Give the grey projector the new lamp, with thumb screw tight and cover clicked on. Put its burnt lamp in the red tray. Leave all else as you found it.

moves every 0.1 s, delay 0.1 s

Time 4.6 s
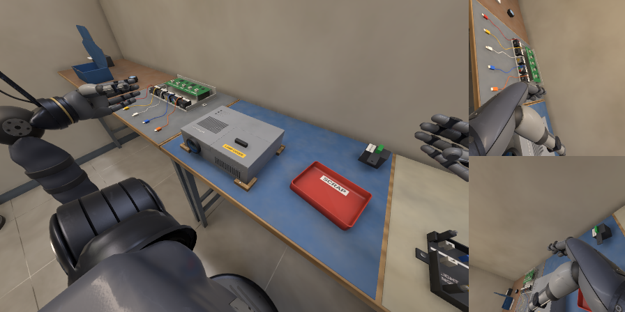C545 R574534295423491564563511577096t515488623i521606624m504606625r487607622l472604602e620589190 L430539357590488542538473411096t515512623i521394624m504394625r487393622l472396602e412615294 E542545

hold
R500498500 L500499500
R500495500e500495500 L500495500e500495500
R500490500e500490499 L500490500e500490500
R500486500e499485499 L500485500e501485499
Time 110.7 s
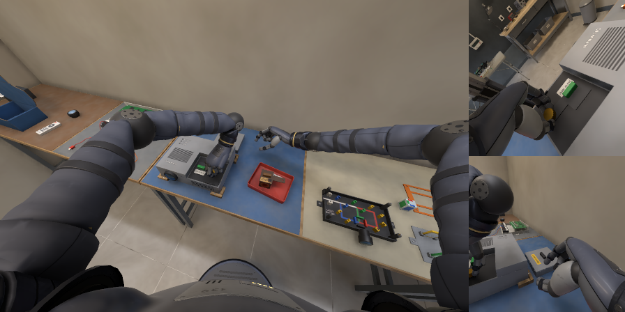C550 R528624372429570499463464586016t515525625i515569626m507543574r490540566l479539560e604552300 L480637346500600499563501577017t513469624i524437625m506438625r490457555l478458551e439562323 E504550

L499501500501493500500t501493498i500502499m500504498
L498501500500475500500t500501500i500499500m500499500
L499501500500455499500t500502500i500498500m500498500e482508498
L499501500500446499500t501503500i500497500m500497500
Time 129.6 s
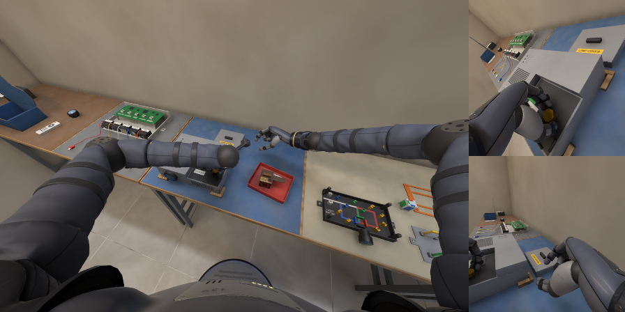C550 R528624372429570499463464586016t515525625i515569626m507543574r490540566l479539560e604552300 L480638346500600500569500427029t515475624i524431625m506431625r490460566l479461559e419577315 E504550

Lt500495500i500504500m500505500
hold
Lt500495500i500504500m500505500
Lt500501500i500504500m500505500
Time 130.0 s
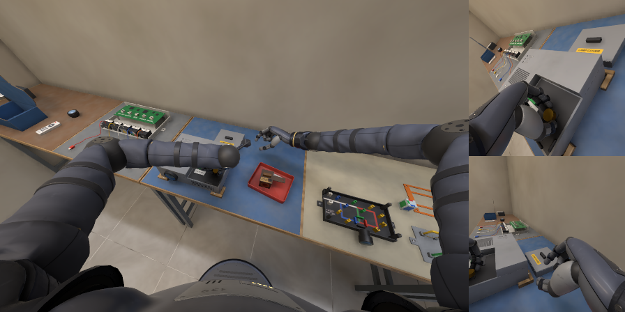C550 R528624372429570499463464586016t515525625i515569626m507543574r490540566l479539560e604552300 L480638346500600500569500427024t515473624i524434625m506434625r490460566l479461559e419577315 E504550

Li500504500
Lt500495499i500501500m500501499
Lt501489498i499502499m500503498r500500497l500499498
Lt501491498i499500499m500501499l501500497
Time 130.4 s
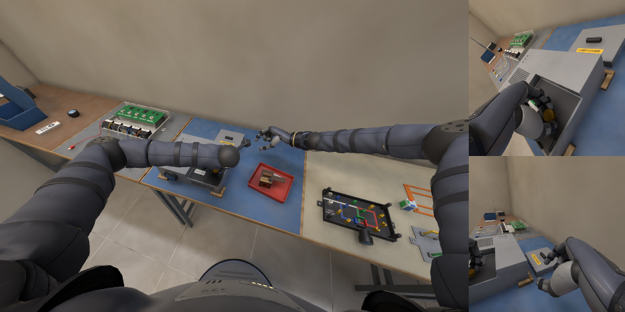C550 R528624372429570499463464586016t515525625i515569626m507543574r490540566l479539560e604552300 L480638346500600500569500427020t515473625i524438625m506438625r490460566l479461559e419577315 E504550

L499499500500512500500i499501499m500502499r500500497l501500497
L499500501500534500500t500492498i500503499m500504499r500500497l501500498e474483495
L499500501500549500500t500490497i500504499m500505498r500500497l500500498
L499499500500554500500t500488497i500504499r500500497l500500498e457477485
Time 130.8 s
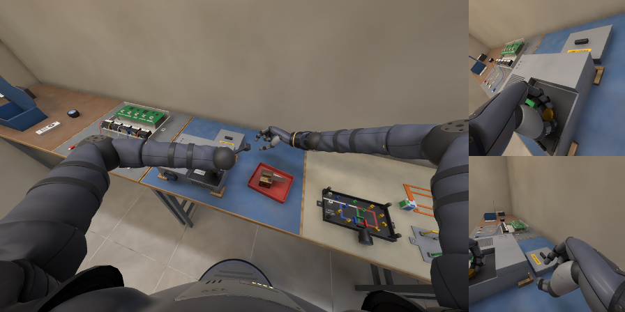C550 R528624372429570499463464586016t515525625i515569626m507543574r490540566l479539560e604552300 L480638346500600499550500413019t516471624i523437625m506438625r490460562l479461556e414574315 E504550

L499500500500556499500t500486496m500505498r500500497l500500498
L499500501500556499500t499485496i499505499l500499498e463477481
L499499500500552499500r500499498l500499498
L499500500500546499500m499506498r500499498l500499498e483475491
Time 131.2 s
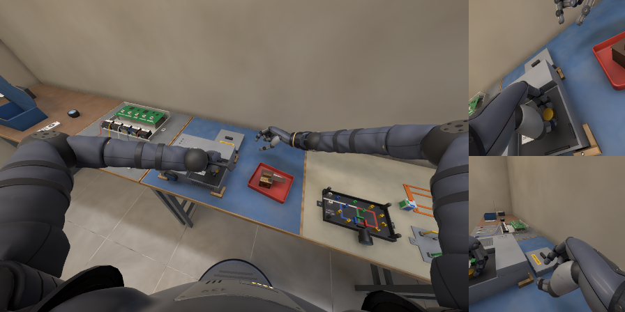C550 R528624372429570499463464586016t515525625i515569626m507543574r490540566l479539560e604552300 L480638346499600499469499405018t517470624i524438625m506438625r490460559l479460553e397564308 E504550

L499500500500542499500t498487496i499506498
L499500501500534499500
Re500500501 L500500501500525499500m500507497r499499499l500499499e509473507
L499500501500520500500
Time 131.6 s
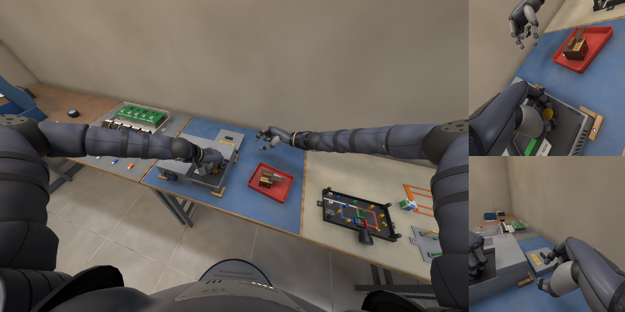C550 R528624372429570499463464586016t515525625i515569626m507543574r490540566l479539560e604552300 L480638345500600499420499440017t516469624i523437625m506437625r490459557l479459552e394552306 E504550

L499500501501518500500
L499499502501518500500r500498499e500504500
L499499502500520500500e492523496
L499500501500525500500e492539494
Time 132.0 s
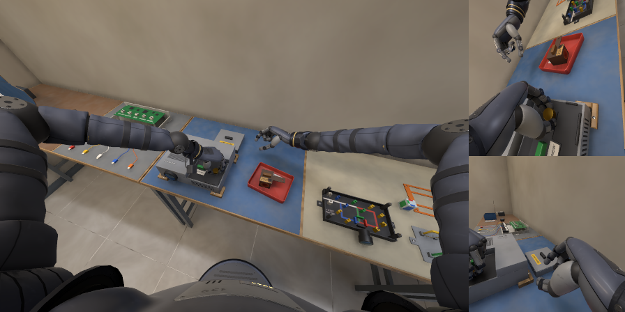C550 R528624372429570499463464586016t515525625i515569626m507543574r490540566l479539560e604552300 L480638345500600500407500463017t516470624i523437625m506437625r490459556l478458551e397547309 E504550

L499500501500531500500e498542496
L499499501500535500500e507536501
L500500501499542500500t497488496
L500500501499549500500
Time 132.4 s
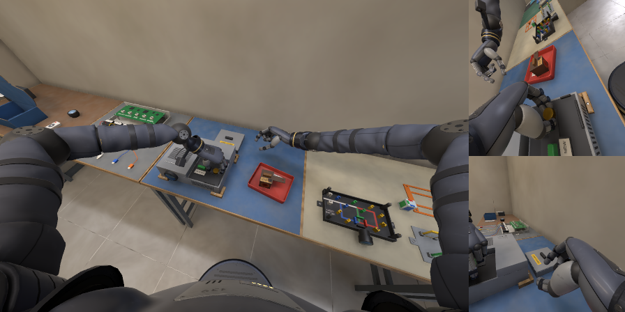C550 R528624372429570499463464586016t515525625i515569626m507543574r490540566l479539560e604552300 L480638346499600501400499510017t516469624i524437625m506437625r490457556l478458551e397563307 E504550

L500500501500554500500e542508522
L500500501500555500500
L500499501499555500500e550501520
L500499500500555501500e551494519
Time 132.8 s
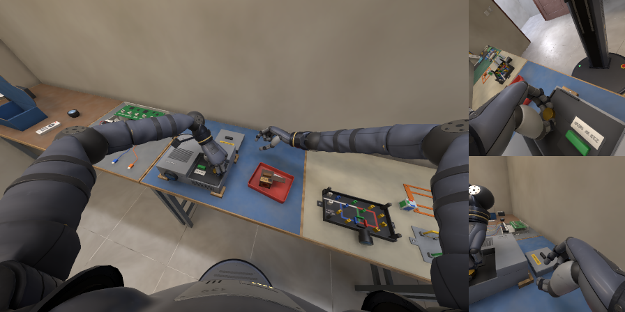C550 R528624372429570499463464586016t515525625i515569626m507543574r490540566l479539560e604552300 L480638346500600501436500577017t515469624i524437625m506437625r490457556l478458551e413568316 E504550

L500500500500555501500
L500499500500555501500e542492510
L500499500500555501500
L500499500500554501500e526489504
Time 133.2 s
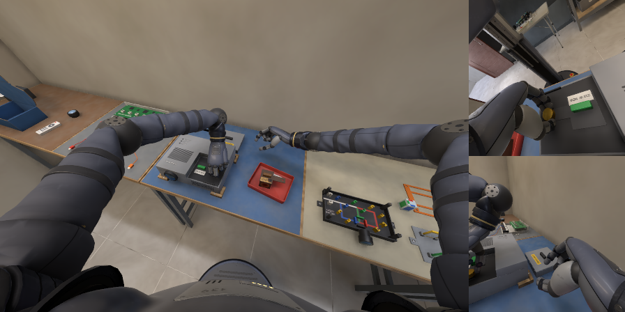C550 R528624372429570499463464586016t515525625i515569626m507543574r490540566l479539560e604552300 L480638346501600500513500599017t515470624i523438625m506437625r490457556l478458551e432565321 E504550

L500499500500537501500
L500499500500515501500
hold
hold
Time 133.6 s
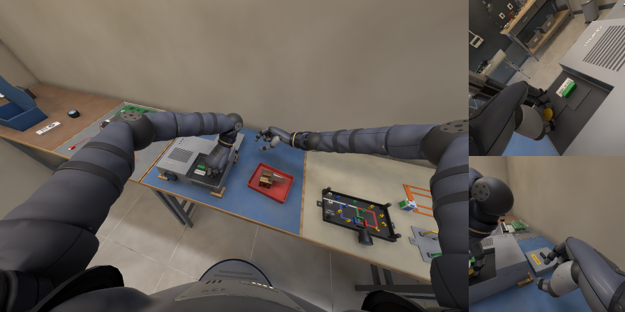C550 R528624372429570499463464586016t515525625i515569626m507543574r490540566l479539560e604552300 L480638346500600500562500578017t514470624i523438625m506437625r490457556l478458551e439563323 E504550

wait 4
L500498499
hold
hold
L500499499500499500500t500492498i500503499m500504499
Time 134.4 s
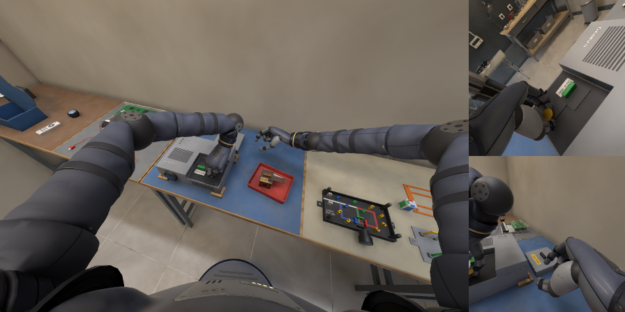C550 R528624372429570499463464586016t515525625i515569626m507543574r490540566l479539560e604552300 L480638345500600500562500578017t514470624i523438625m506437625r490457556l478458551e439563322 E504550

L500499499500495500500t500499500i500501500m500501500
L500499499500476500500t500501500i500499500m500499500
L500499500501456500500t500502500i500497500m500498500e481507497
L499499500501447500500t500503500i500496500m500496500
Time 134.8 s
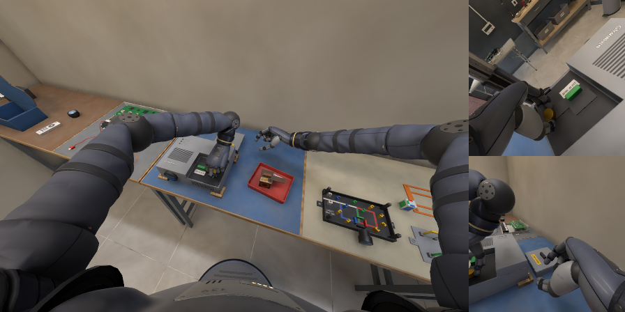C550 R528624372429570499463464586016t515525625i515569626m507543574r490540566l479539560e604552300 L480638345500600500549500587020t513472624i524437625m506436625r490457556l478458551e438564322 E504550

L499500500500446499500e465505494
L499500500500446499500t500503500m500497500r500501501l500501501
L500500500500446500500t501502500i500498500m500498500r500501502
L499500499500445499500r500502506l501502505e451500483
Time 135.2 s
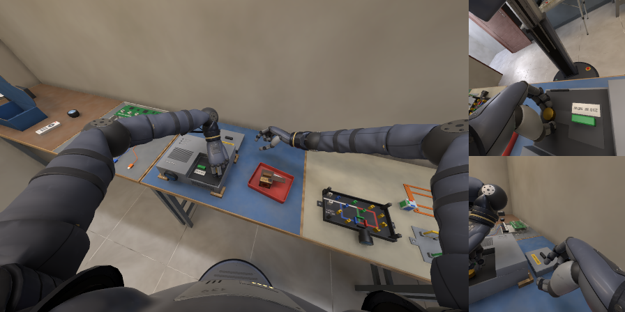C550 R528624372429570499463464586016t515525625i515569626m507543574r490540566l479539560e604552300 L480638346499600500461499592027t513475624i524433625m506432625r490458556l478459551e423566319 E504550

L499500499500445499500i500498500r500501504l501501504
L499499500500446499500e455494478
L500500499501448499500r500502503l501501503
L501500499501455500500t501500500r500502503e471482484
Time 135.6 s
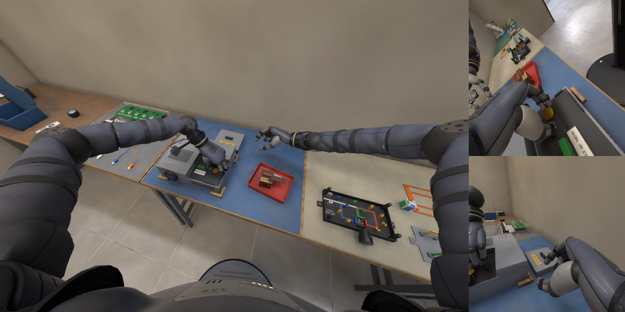C550 R528624372429570499463464586016t515525625i515569626m507543574r490540566l479539560e604552300 L480638346499600500406500533029t514475624i524431625m506431625r490459561l479460555e403565311 E504550

L501500499500463500500r500501503l500501503e485477493
L500499500501467500500r500500502
L500500500501471499500
L500500499500476499500r500499501l500499501e503474502
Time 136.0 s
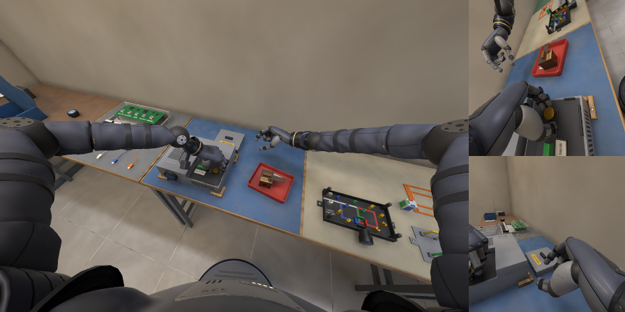C550 R528624372429570499463464586016t515525625i515569626m507543574r490540566l479539560e604552300 L480638346499600501402499478029t515475624i524431625m506431625r490461565l479462559e395556307 E504550

L500500499499479500500r500499501
L501499499499480500500
L501500499500480500500
L500500500500476500500
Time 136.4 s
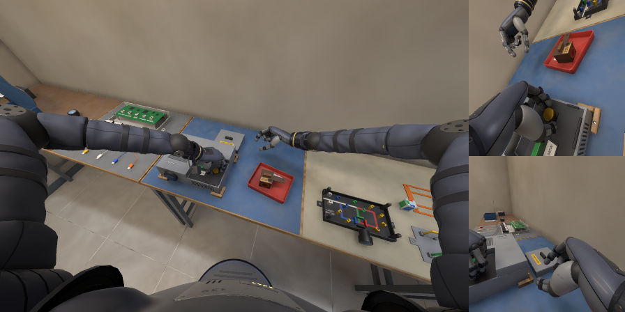C550 R528624372429570499463464586016t515525625i515569626m507543574r490540566l479539560e604552300 L480638345500600500414500448029t515475624i524431625m506431625r490460566l478461559e395549307 E504550

L499501500500468500500
L499500501501462500500e500527498
L500499501501456500500
L501499501500450500500e523522513
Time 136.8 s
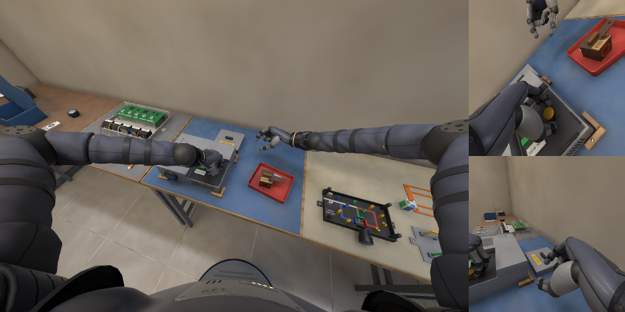C550 R528624372429570499463464586016t515525625i515569626m507543574r490540566l479539560e604552300 L480638346500600500450500413029t515475624i524431625m506431625r490460566l478461559e394560305 E504550

L501500501500446500500
L501500501500445501500e541521520
L501500499500445501500
L501500499500446501500e546520515
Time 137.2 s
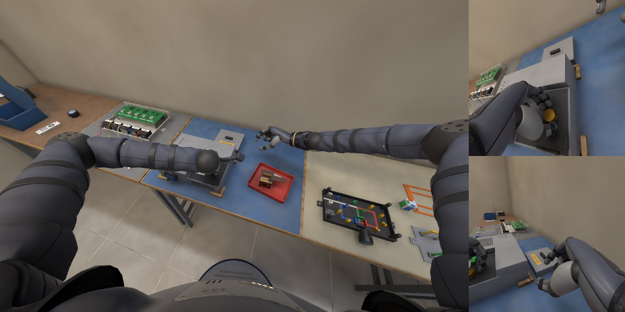C550 R528624372429570499463464586016t515525625i515569626m507543574r490540566l479539560e604552300 L480637346501600500528500404029t515475624i524431625m506431625r490460566l478461559e406570312 E504550

L500501499500460501500
L500500499499482501500
hold
L500500499
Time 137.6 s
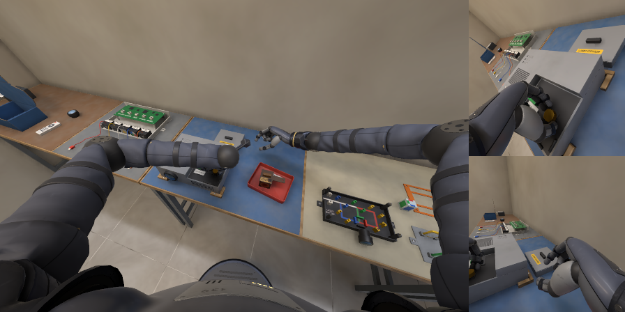C550 R528624372429570499463464586016t515525625i515569626m507543574r490540566l479539560e604552300 L480638346500600500569500427029t515475624i524431625m506431625r490460566l478461559e418576315 E504550

Li500499500m500501500
Lt500496500i500507500m500505500
Li500509500
Lt500496500i500503500m500505500
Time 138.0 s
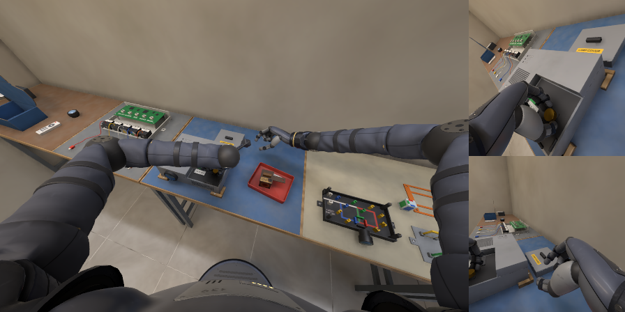C550 R528624372429570499463464586016t515525625i515569626m507543574r490540566l479539560e604552300 L480638345500600500568500427025t515474624i524434625m506434625r490460566l478461559e419576316 E504550

Lt500499500i500503500m500505500
Lt500495499i499501500m500502499
Lt501489497i499504499m500503498r500500497l501500497
Lt501487496i499505498m500504497
Lt501486496i499506498m500506498r500500497
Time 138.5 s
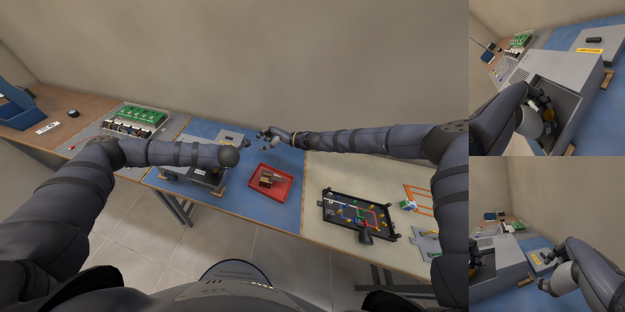C550 R528624372429570499463464586016t515525625i515569626m507543574r490540566l479539560e604552300 L480638345500600500568500427019t515472624i523437625m506438625r490460565l479461559e419576316 E504550

L499500501501514500500t501487497r500500497l501500498
L499500501500536500500i499507499l501500498
L499500501500550500500t501486496i499507498r500500497l500500498e461479489
L499500500500555500500t501485496r500500497l500500498
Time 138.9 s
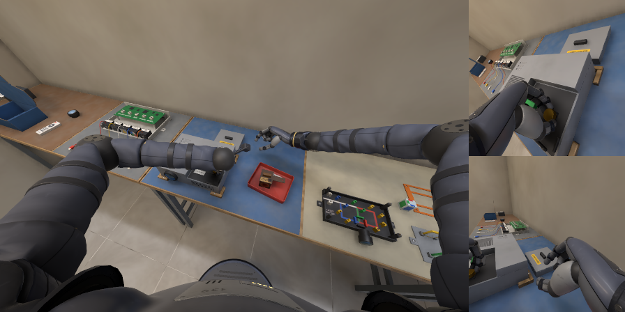C550 R528624372429570499463464586016t515525625i515569626m507543574r490540566l479539560e604552300 L480638346500600500548500412017t515471624i523438625m506439625r490460561l479461555e413574314 E504550

L499500500500555500500l500500498e457477481
L499500500500555499500r500499498l500499498
L499500500500552499500e473475485
L499500500500546499500
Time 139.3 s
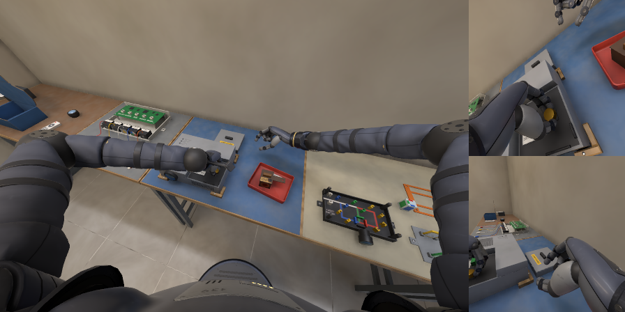C550 R528624372429570499463464586016t515525625i515569626m507543574r490540566l479539560e604552300 L480638346499600500468499405017t516470624i523438625m506439625r491460558l479460553e397564307 E504550

L500501499500541500500r499499499l500499499
L500500500500533500500
L500500500499525499500
L499500500499520499500t500487496r500499499l500499499
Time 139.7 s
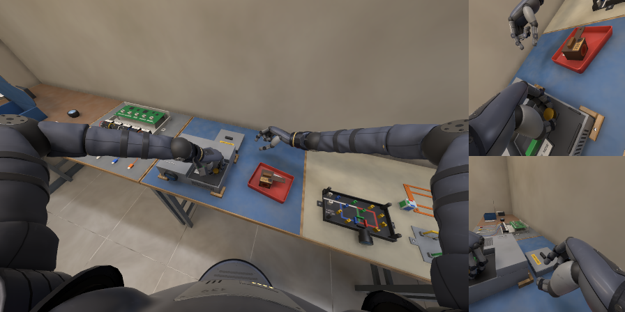C550 R528624372429570499463464586016t515525625i515569626m507543574r490540566l479539560e604552300 L480638345499600500419499441017t516470624i524437625m506438625r490459557l478459552e394552306 E504550

L499500500500519500500
L500500500501519500500e498508499
Re500501501 L500500500501521500500e492528495
L499500500500527500500e494540495
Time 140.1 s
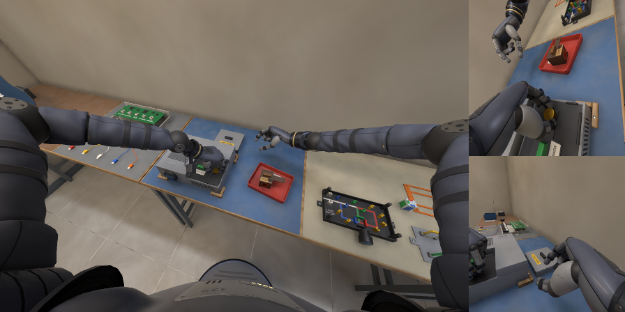C550 R528624372429570499463464586016t515525625i515569626m507543574r490540566l479539560e604552300 L480637346500600500406500467017t516470624i524437625m506438625r490458556l478458551e396548308 E504550

L499500500499532500500e500540497
L499500500500535500500
L499500500500543500500
L499500500500551500500
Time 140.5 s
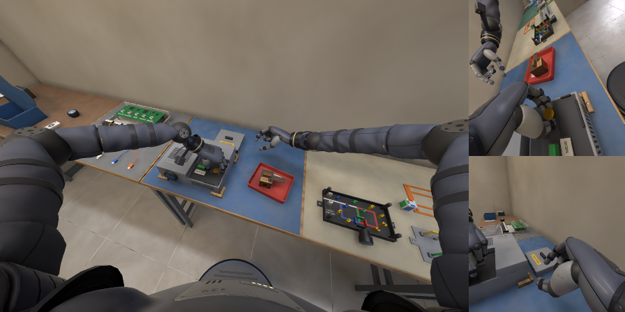C550 R528624372429570499463464586016t515525625i515569626m507543574r490540566l479539560e604552300 L480638346500600500401500512017t516470624i524437625m506438625r490458556l478458551e397563307 E504550

L499501500500555500500
L500500500500555500500e548503522
L499500500500555501500t499488496r500499499
L499500500501555501500e547493516
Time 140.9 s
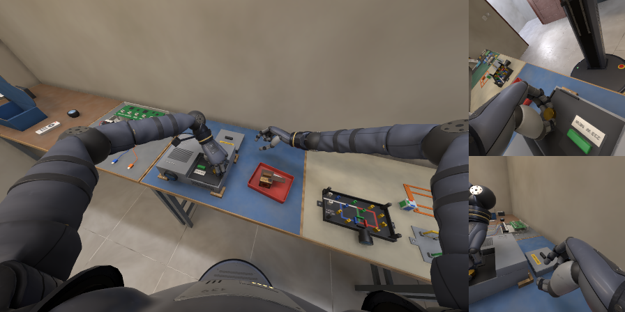C550 R528624372429570499463464586016t515525625i515569626m507543574r490540566l479539560e604552300 L480638346501600500439501580017t516469624i524437625m506438625r490458556l478458551e414568316 E504550

L499500500501555501500
L499500500500555501500e540491509
L499500500500554501500
L499500500500550500500
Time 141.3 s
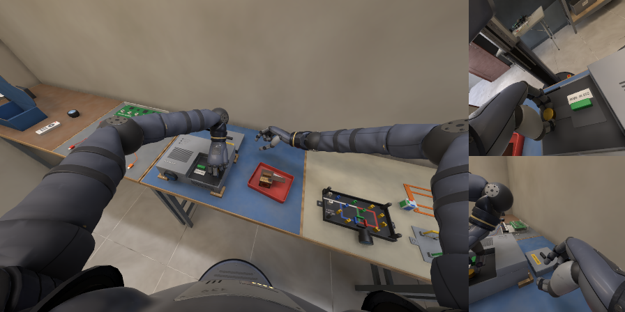C550 R528624372429570499463464586016t515525625i515569626m507543574r490540566l479539560e604552300 L480638346500600500508500600017t514470624i524437625m506438625r490457555l478458551e433565322 E504550

L499500500500532500500e511493502
hold
hold
Lt502486497
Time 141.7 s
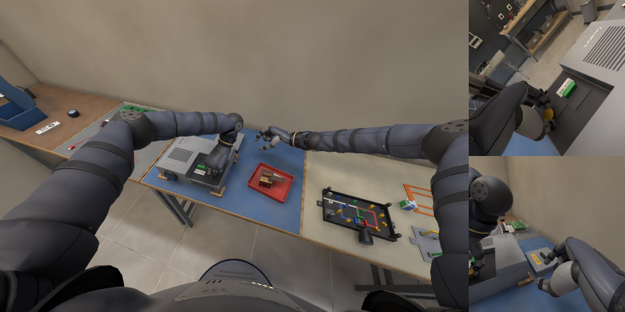C550 R528624372429570499463464586016t515525625i515569626m507543574r490540566l479539560e604552300 L480638346500600500563500578017t514470624i523438625m506438625r490457555l478458551e439562323 E504550

Lt502490497i500505498m500505498
Lt501496499i500502499m500502499
L499500500500494500500t500501500i500499500m500499500
L499500500500475500500t500502500i499498500m500498500
L500500500500455500500t500503500i500496500m500497500e483508497
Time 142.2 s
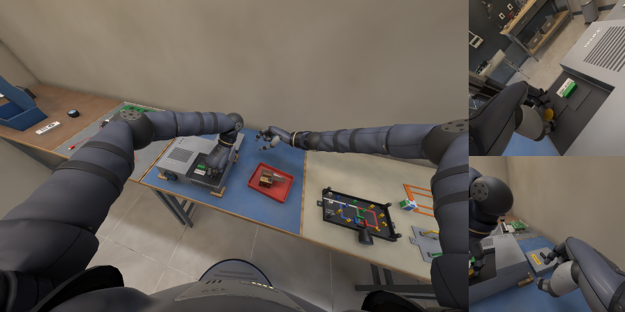C550 R528624372429570499463464586016t515525625i515569626m507543574r490540566l479539560e604552300 L480638346500600500561500580019t514472624i524438625m506437625r490457555l478458551e439562323 E504550

L500501500500446499500t500503500i500496500m500496500
L500500500500445499500m500497500e464506493
L499500499500445499500t500501500
L500499500500445499500t501501500i500498500m500498500r500502504l500502504e454503487
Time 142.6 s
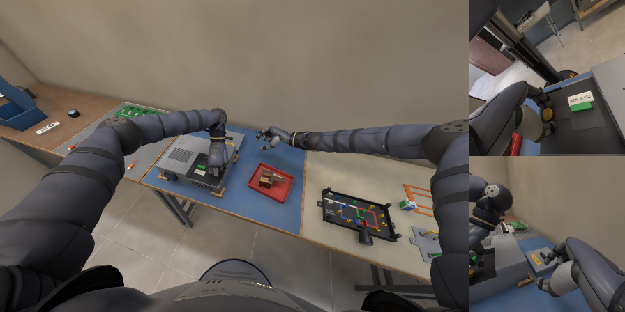C550 R528624372429570499463464586016t515525625i515569626m507543574r490540566l479539560e604552300 L480638345499600500491500600026t513475624i524433625m506433625r490457555l478458551e428566320 E504550

L500499500500445499500r500501503l500501503
L500499499500445499500t501501500r500502507l501502506e451496480
L500500499500445499500r500501504l500500503
L501499499500447499500l500500503
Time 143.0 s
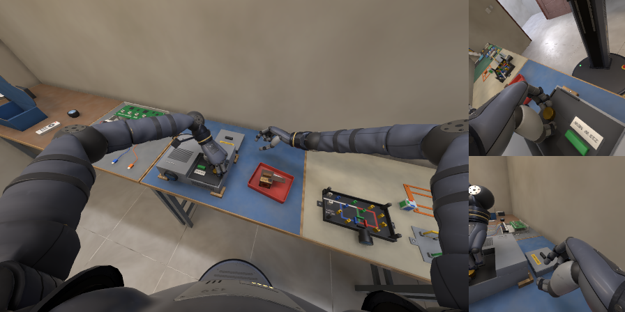C550 R528624372429570499463464586016t515525625i515569626m507543574r490540566l479539560e604552300 L480638346499600500420499561029t514475624i524432625m506431625r490459560l478460554e408566314 E504550

L501499499500455499500r500500502l500500502e473483485
L501499499501463499500r500500502
L501499500501467500500r500500502e491475496
L501500499500471500500r500500502l501500501
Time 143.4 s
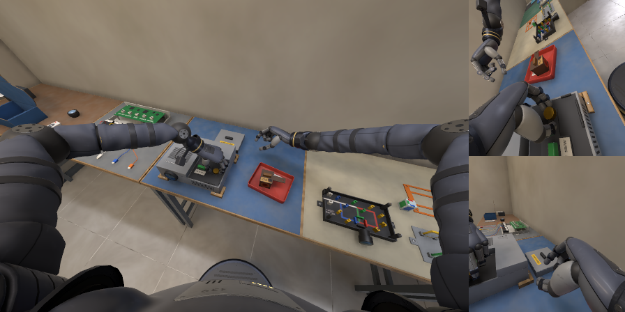C550 R528624372429570499463464586016t515525625i515569626m507543574r490540566l479539560e604552300 L480638346499600500400499502029t514476624i524431625m506431625r490459563l478460558e396559307 E504550

Re501500500 L500499500500475499500r500500502e503474503
L500500499500478499500l500501501
L500500499500479500500l500501501
L501500499499479500500
